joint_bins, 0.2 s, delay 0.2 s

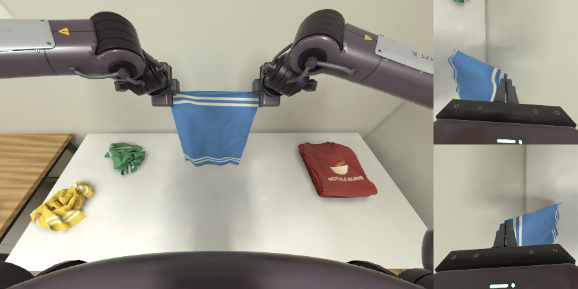R joints 104 43 -89 111 -77 -30 63, 602 -145 1329, 73 0 -68, -68 0 -73, 2. L joints 129 40 -118 113 -60 -19 71, 601 151 1329, 73 0 -68, 68 0 73, 2. Torso joints 943. Base. Head 0 52. Camera 131 0 1647, 61 0 -79, 0 -100 0

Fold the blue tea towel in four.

138 126 114 131 128 146 137 0 126 128 128 130 123 140 131 0 128 128 128 128 128 128
